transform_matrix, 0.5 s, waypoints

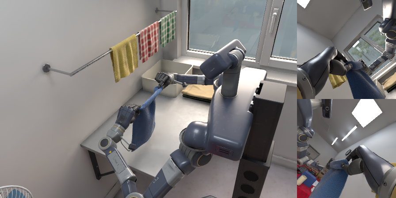R 433 -160 1120, 5 98 -21, -19 21 96, 0, tips 23 39 123, 16 56 125, 7 45 63, -10 43 56, -22 42 51. L 436 53 1119, 3 -98 -21, 19 21 -96, 0, tips 23 -40 123, 16 -56 125, 7 -45 63, -10 -43 56, -22 -42 51. Base. Camera -112 825 1808, 44 -70 -56, -87 -49 -7
right matrix: -0.981 -0.185 0.051 0.433 0.010 0.215 0.977 -0.160 -0.192 0.959 -0.209 1.120; gripper: 0.000; thumb: 0.023 0.039 0.123; index: 0.016 0.056 0.125; middle: 0.007 0.045 0.063; ring: -0.010 0.043 0.056; little: -0.022 0.042 0.051
left matrix: -0.981 0.190 0.029 0.436 0.012 0.210 -0.978 0.053 -0.192 -0.959 -0.208 1.119; gripper: 0.000; thumb: 0.023 -0.040 0.123; index: 0.016 -0.056 0.125; middle: 0.007 -0.045 0.063; ring: -0.010 -0.043 0.056; little: -0.022 -0.042 0.051
base: 0.000 0.000 0.000

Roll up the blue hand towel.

right matrix: -0.809 -0.572 0.135 0.432 0.011 0.215 0.977 -0.161 -0.588 0.791 -0.167 1.114; thumb: 0.019 0.069 0.107; index: 0.023 0.022 0.106; ring: -0.011 0.044 0.055; little: -0.021 0.041 0.051
left matrix: -0.808 0.579 0.109 0.435 0.010 0.198 -0.980 0.055 -0.589 -0.791 -0.166 1.113; thumb: 0.020 -0.071 0.106; index: 0.023 -0.022 0.106; middle: 0.007 -0.044 0.063; little: -0.021 -0.041 0.051
